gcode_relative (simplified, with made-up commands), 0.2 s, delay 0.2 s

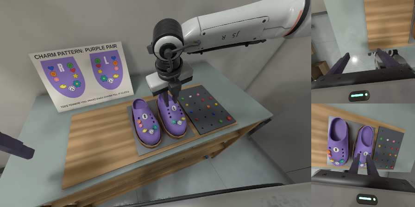R 445 -107 989, 20 -16 -97, 23 -95 21, 24. L 271 368 1022, 0 0 -100, 22 -98 0, 110. Base. Head -7 49. Camera 147 -10 1334, 65 -8 -76, -12 -99 0

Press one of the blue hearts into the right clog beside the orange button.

T1 G91 G1 X13.8 Y-38.4 Z-15.6 A2.3 B2.5 C-0.8 S24.5
